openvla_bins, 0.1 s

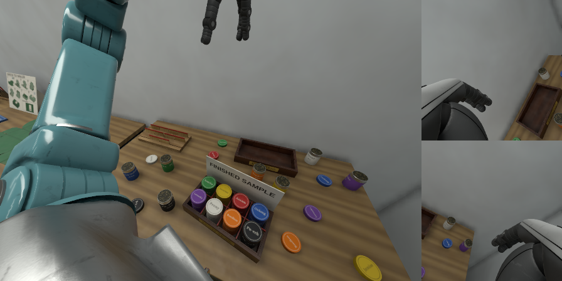R 362 -7 127, 0 77 64, 68 -47 56, 96, tips 15 -12 123, 21 106 124, 4 106 125. L 32 -207 275, 0 77 64, -68 47 -56, 96, tips 15 12 123, 21 -106 124, 4 -106 125. Base. Head 43 40. Camera 531, 0 -77 -64

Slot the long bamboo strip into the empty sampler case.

128 128 128 128 128 128 255 128 128 128 128 128 128 128 128 128 124 130 135 128 127 127 252 128 123 129 128 133 129 128 132 128 128 128 128 128 128
